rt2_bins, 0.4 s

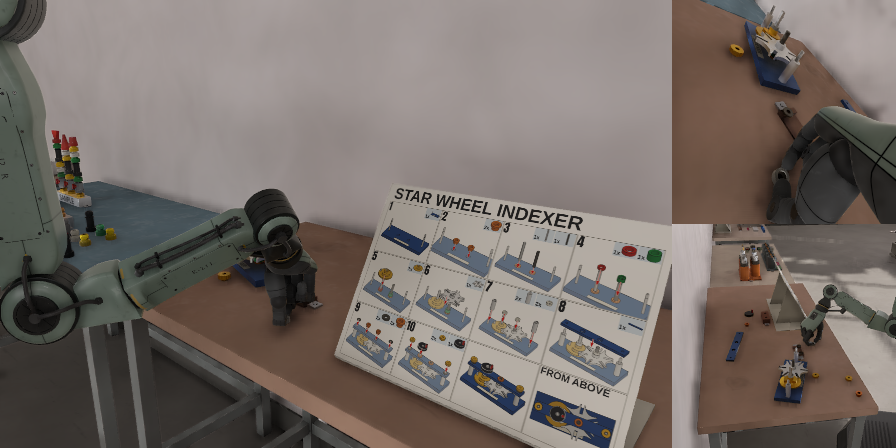R 471 14 4, 0 0 -100, 65 76 0, 6, tips 22 37 129, 24 71 131, 8 53 77, -13 50 69. Base. Camera 107 -821 442, 47 84 -27, 87 -49 -1

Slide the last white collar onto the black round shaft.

0 122 152 152 128 128 121 255 128 128 128 128 128 128 128 128 128 128 129 127 128 128 128
